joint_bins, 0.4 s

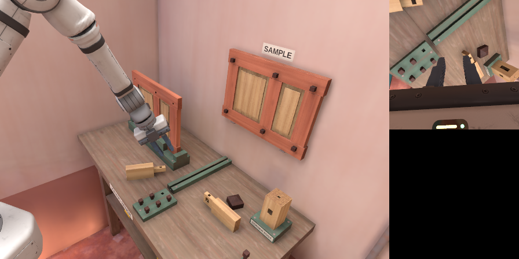R joints 19 36 115 -69 21 14, 557 -252 977, 21 -43 -88, 45 -76 47, 30. Torso joints 608. Base. Camera -95 -546 1503, 82 24 -52, 31 -95 5

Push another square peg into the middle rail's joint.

143 123 131 194 111 104 69 128 128 128 128
